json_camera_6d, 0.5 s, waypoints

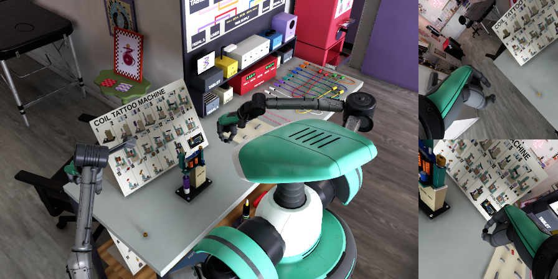R 64 -2 1459, -4 75 66, -89 -32 31, 2, tips 15 34 124, 16 58 126, 7 45 63, -10 42 56, -22 42 51. L -309 126 1016, 0 77 64, 61 51 -61, 10, tips 15 -30 124, 15 -66 126, 7 -44 74, -10 -40 66, -21 -39 60. Base. Camera 1950, 0 -76 -65
{"right": {"position": [0.064, -0.002, 1.459], "rotation": [-0.448, 0.575, -0.685, -0.893, -0.323, 0.313], "gripper": 0.002, "thumb": [0.015, 0.034, 0.124], "index": [0.016, 0.058, 0.126], "middle": [0.007, 0.045, 0.063], "ring": [-0.010, 0.042, 0.056], "little": [-0.022, 0.042, 0.051]}, "left": {"position": [-0.309, 0.126, 1.016], "rotation": [0.791, -0.393, 0.470, 0.612, 0.507, -0.607], "gripper": 0.010, "thumb": [0.015, -0.030, 0.124], "index": [0.015, -0.066, 0.126], "middle": [0.007, -0.044, 0.074], "ring": [-0.010, -0.040, 0.066], "little": [-0.021, -0.039, 0.060]}, "base": [0.000, 0.000, 0.000]}

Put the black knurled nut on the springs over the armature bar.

{"right": {"position": [0.019, -0.037, 1.356], "rotation": [-0.469, 0.571, -0.673, -0.882, -0.333, 0.333], "gripper": 0.000, "thumb": [0.017, 0.043, 0.121], "index": [0.017, 0.048, 0.123], "middle": [0.007, 0.045, 0.063], "ring": [-0.010, 0.043, 0.055], "little": [-0.021, 0.041, 0.051]}, "left": {"position": [-0.309, 0.126, 1.016], "rotation": [0.791, -0.393, 0.470, 0.612, 0.507, -0.607], "gripper": 0.011, "thumb": [0.015, -0.030, 0.124], "index": [0.016, -0.066, 0.126], "middle": [0.007, -0.044, 0.073], "ring": [-0.010, -0.040, 0.066], "little": [-0.021, -0.039, 0.060]}, "base": [0.000, 0.000, 0.000]}
